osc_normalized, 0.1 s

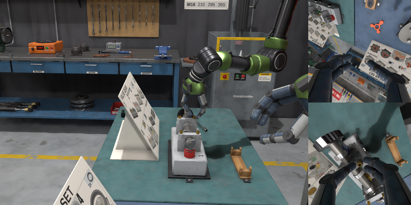R 486 -15 163, -9 4 -100, -88 47 9, 17, tips 0 -17 145, 12 17 147, -12 17 146. L 409 573 357, 62 -33 -72, -1 91 -42, 36, tips 0 27 145, 12 -26 146, -12 -26 146. Base. Camera 602 1116 585, 4 -95 -32, -100 -5 1

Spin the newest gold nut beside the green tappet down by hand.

[-0.034, 0.029, 0.001, -0.001, 0.003, 0.282, 0.72, 0.000, 0.000, 0.000, 0.000, 0.000, 0.000, 0.000, 0.000, 0.000, 0.000, 0.002, -0.001, 0.000, 0.000, 0.000, 0.43, 0.000, 0.000, 0.000, 0.000, 0.000, 0.000, 0.000, 0.000, 0.000, 0.000, 0.000, 0.000]
